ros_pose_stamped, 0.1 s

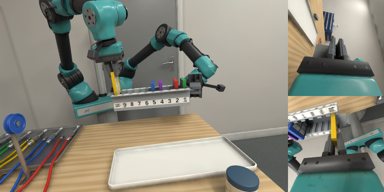R 644 -86 242, -20 17 -97, -55 -84 -3, 11. L 819 151 158, 67 -74 0, 0 0 100, 8. Camera 1188 -255 291, -85 45 -26, 49 87 -9
right_pose: {position: {x: 0.6436, y: -0.0859, z: 0.2424}, orientation: {x: -0.951, y: 0.281, z: 0.119, w: 0.052}}
right_gripper: {position: 0.0110}
left_pose: {position: {x: 0.8191, y: 0.1506, z: 0.1584}, orientation: {x: 0.661, y: 0.255, z: 0.255, w: 0.658}}
left_gripper: {position: 0.0079}

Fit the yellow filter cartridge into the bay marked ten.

right_pose: {position: {x: 0.6446, y: -0.0840, z: 0.2401}, orientation: {x: -0.951, y: 0.282, z: 0.121, w: 0.045}}
right_gripper: {position: 0.0000}
left_pose: {position: {x: 0.8188, y: 0.1505, z: 0.1591}, orientation: {x: 0.659, y: 0.259, z: 0.251, w: 0.661}}
left_gripper: {position: 0.0000}
